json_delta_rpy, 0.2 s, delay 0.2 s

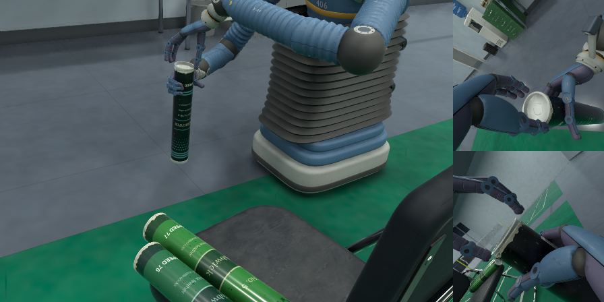R 687 -7 500, 17 98 6, 98 -17 -4, 58, tips 9 8 145, 21 83 141, 7 78 142, -11 81 138. L 686 -9 576, 12 6 -99, -57 82 -2, 72, tips 19 -28 148, 23 -115 141, 6 -115 142, -11 -123 136. Camera 1385 1251 1080, -49 -71 -50, -84 53 7

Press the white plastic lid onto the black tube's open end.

{"right": {"grip": 0.36}, "left": {"position": {"x": -0.7, "y": -0.3, "z": -1.8}, "grip": 0.61}}
